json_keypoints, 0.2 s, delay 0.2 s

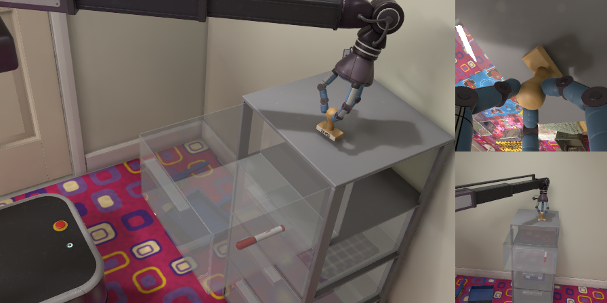R 752 -551 291, -34 0 -94, 47 -86 -17, 26, tips 0 -21 146, 19 10 146, -18 10 145. Camera -43 -1296 1031, 43 64 -64, 86 -51 7
{"arm": {"points": [792.9, -550.9, 404.2, 741.1, -531.1, 295.3, 762.8, -570.7, 287.5], "thumb": [0.0, -21.1, 145.8], "index": [18.7, 10.3, 145.5], "middle": [-18.0, 9.5, 145.3]}}

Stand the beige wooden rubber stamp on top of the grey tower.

{"arm": {"points": [792.8, -550.9, 395.6, 744.6, -537.7, 285.4, 759.2, -564.2, 280.2], "thumb": [0.0, -12.6, 142.3], "index": [10.4, 3.5, 141.3], "middle": [-12.1, 5.8, 142.6]}}
